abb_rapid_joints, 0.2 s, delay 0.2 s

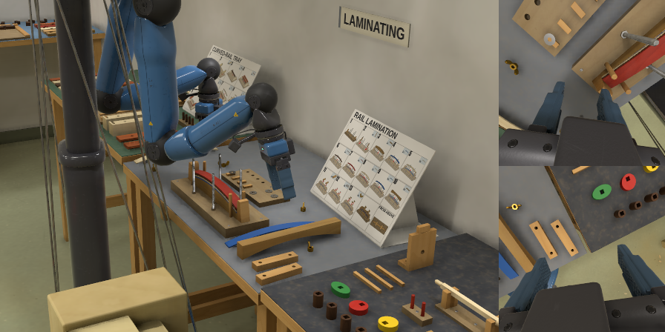R joints 40 -5 133 0 -112 -40, 338 -434 252, 21 -17 -96, -2 -98 17, 94. L joints 4 -23 132 1 -109 -45, 284 226 163, 0 -1 -100, -66 -75 1, 47. Torso joints 844. Base. Camera -126 -1985 935, 22 91 -36, 97 -24 1
T_ROB_R: MoveAbsJ [40.2,-5.3,132.8,0.2,-111.8,-40.3], vmax, fine, tool0;
T_ROB_R: g_MoveTo 94.0;
T_ROB_L: MoveAbsJ [3.8,-23.1,131.8,0.9,-108.7,-44.7], vmax, fine, tool0;
T_ROB_L: g_MoveTo 47.1;
Set_torso [843.7];
Set_base [0.0,0.0,0.0];

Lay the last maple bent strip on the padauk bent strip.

T_ROB_R: MoveAbsJ [40.2,-5.4,132.9,0.1,-111.8,-40.3], vmax, fine, tool0;
T_ROB_L: MoveAbsJ [26.8,-18.8,125.9,-0.1,-107.0,-50.7], vmax, fine, tool0;
